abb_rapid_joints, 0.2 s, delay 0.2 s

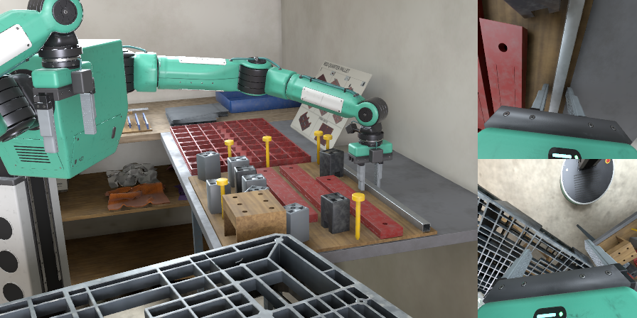R joints 118 85 -80 133 -60 115 -125, 327 -386 337, 0 0 -100, 0 100 0, 110. L joints 84 29 -99 48 94 -78 -40, 780 324 23, 0 0 -100, 86 51 0, 36. Torso joints 640. Base. Camera 888 -1210 576, -29 91 -29, 96 29 -4
T_ROB_R: MoveAbsJ [118.1,84.6,-79.8,132.6,-60.2,115.1,-124.9], vmax, fine, tool0;
T_ROB_R: g_MoveTo 110.0;
T_ROB_L: MoveAbsJ [84.0,28.6,-98.5,47.6,94.0,-78.0,-40.3], vmax, fine, tool0;
T_ROB_L: g_MoveTo 36.0;
Set_torso [640.3];
Set_base [0.0,0.0,0.0];

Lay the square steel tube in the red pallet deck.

T_ROB_L: MoveAbsJ [84.0,28.5,-98.5,47.4,94.0,-78.1,-40.5], vmax, fine, tool0;
T_ROB_L: g_MoveTo 0.0;
